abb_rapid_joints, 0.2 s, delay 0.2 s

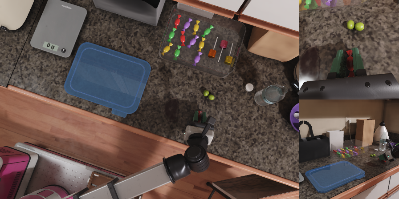R joints -42 99 101 166 47 -68 118, 513 685 28, -10 82 -57, 99 13 1, 18. Camera 366 541 1043, -5 14 -99, 95 32 0
MoveAbsJ [-42.1,99.1,101.3,165.9,46.7,-67.7,118.4], vmax, fine, tool0;
g_MoveTo 17.8;

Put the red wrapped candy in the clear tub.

MoveAbsJ [-42.7,100.9,106.0,170.1,45.7,-67.9,119.6], vmax, fine, tool0;
g_MoveTo 9.7;
